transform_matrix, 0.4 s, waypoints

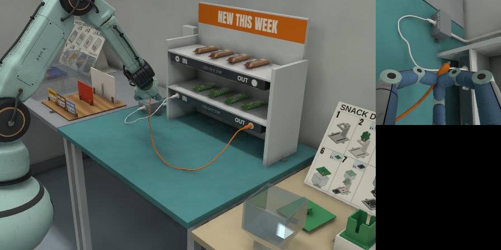R 569 158 179, 56 57 -60, 83 -41 38, 2, tips 0 -10 132, 5 3 129, -8 6 133. Base. Camera -321 -1084 726, 60 69 -41, 75 -66 1
matrix: 0.025 0.827 0.562 0.569 0.708 -0.411 0.574 0.158 0.706 0.384 -0.595 0.179; gripper: 0.002; thumb: 0.000 -0.010 0.132; index: 0.005 0.003 0.129; middle: -0.008 0.006 0.133
base: 0.000 0.000 0.000

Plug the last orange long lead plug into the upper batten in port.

matrix: 0.346 0.594 0.726 0.610 0.629 -0.721 0.290 0.172 0.696 0.357 -0.623 0.259; gripper: 0.000; thumb: 0.000 -0.006 0.129; index: 0.001 0.001 0.127; middle: -0.002 0.001 0.127
